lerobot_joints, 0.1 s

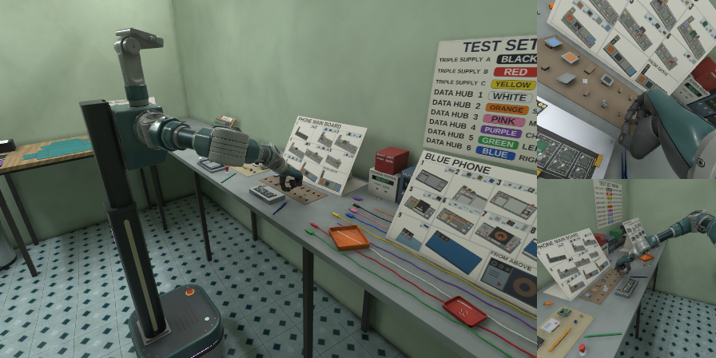R joints 96 78 -119 115 -135 40 -119, 510 -308 33, 5 3 -100, 100 0 5, 0, tips 18 36 106, 18 56 108, 7 44 70, -10 41 63, -21 40 56. Torso joints 694. Base. Camera -192 -1189 565, 51 76 -39, 82 -58 -5
{"j1.pos": 95.8, "j2.pos": 77.8, "j3.pos": -118.7, "j4.pos": 114.8, "j5.pos": -135.0, "j6.pos": 40.5, "j7.pos": -118.9, "grip.pos": 0, "thumb_x.pos": 17.6, "thumb_y.pos": 36.5, "thumb_z.pos": 106.2, "index_x.pos": 18.5, "index_y.pos": 56.4, "index_z.pos": 108.4, "middle_x.pos": 6.8, "middle_y.pos": 43.9, "middle_z.pos": 69.9, "ring_x.pos": -10.0, "ring_y.pos": 40.9, "ring_z.pos": 62.7, "little_x.pos": -21.1, "little_y.pos": 39.8, "little_z.pos": 56.5, "t1.pos": 693.8, "forward.pos": 0.0, "left.pos": 0.0, "turn_left.pos": 0.0}

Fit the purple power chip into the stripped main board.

{"j1.pos": 93.6, "j2.pos": 78.2, "j3.pos": -118.3, "j4.pos": 124.9, "j5.pos": -144.3, "j6.pos": 47.8, "j7.pos": -107.9, "grip.pos": 0, "thumb_x.pos": 18.1, "thumb_y.pos": 38.8, "thumb_z.pos": 105.1, "index_x.pos": 18.6, "index_y.pos": 55.0, "index_z.pos": 107.8, "middle_x.pos": 6.8, "middle_y.pos": 43.9, "middle_z.pos": 70.1, "ring_x.pos": -10.1, "ring_y.pos": 41.0, "ring_z.pos": 62.5, "little_x.pos": -21.0, "little_y.pos": 39.8, "little_z.pos": 56.0, "t1.pos": 693.9, "forward.pos": 0.0, "left.pos": -0.1, "turn_left.pos": 0.0}
